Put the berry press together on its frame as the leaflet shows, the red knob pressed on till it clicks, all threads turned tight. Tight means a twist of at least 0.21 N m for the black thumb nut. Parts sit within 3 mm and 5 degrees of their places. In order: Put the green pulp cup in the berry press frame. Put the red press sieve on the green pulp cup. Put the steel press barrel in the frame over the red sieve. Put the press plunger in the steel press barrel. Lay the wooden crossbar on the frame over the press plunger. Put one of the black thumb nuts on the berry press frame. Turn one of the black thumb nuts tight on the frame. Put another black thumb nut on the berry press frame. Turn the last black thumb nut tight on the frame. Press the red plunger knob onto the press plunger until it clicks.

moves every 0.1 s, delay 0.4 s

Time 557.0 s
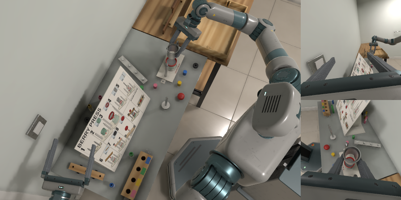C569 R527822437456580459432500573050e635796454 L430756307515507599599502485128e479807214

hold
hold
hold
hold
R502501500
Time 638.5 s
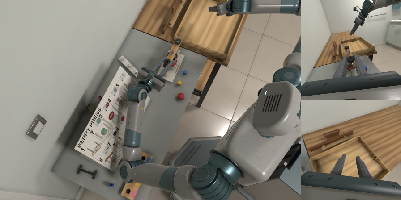C569 R584817505471577557590500544041e686752450 L520814423554529579583500444029e480826290

hold
hold
L500501499500500501510
hold
hold
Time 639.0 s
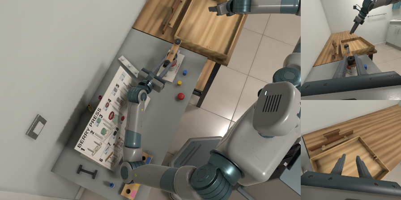C569 R584816505471577557590500544041e686752450 L520817422554529579583500444029e480826289

hold
L501498498499500501500
L501499499494500504500
L501500499488500508500
L501501500483500511500
L500501500481500513500
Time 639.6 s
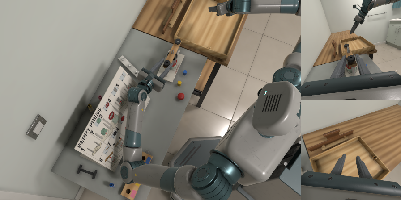C569 R584817505471577557590500544041e686752450 L520817423554530579583500444039e480826289

L500501499480500513500
L500501498480500514500
L500501498480500513500
L500501498480500513500
L499501498481500513500
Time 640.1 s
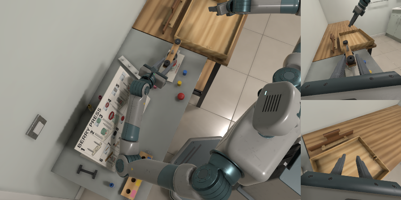C569 R584817505471577557590500544041e686752450 L521818423549549572583500444039e475818297

L499501497481500513500
L499500497481500513500
L500500497480500513500
L499500497480500514500
L500500497480500514500e516466544
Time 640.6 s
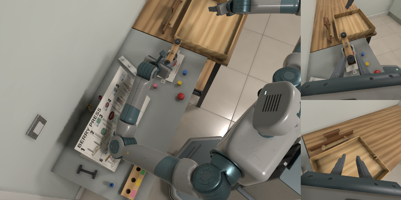C569 R584817505471577557590500544041e686752450 L521819423537576553583500444039e469803314

L499499497481500513500e517465542
L500499497481500513500e515455540
L499499497481500513500e513445538
L499498497482497512500e515440537
L498498497487481508500e512457525
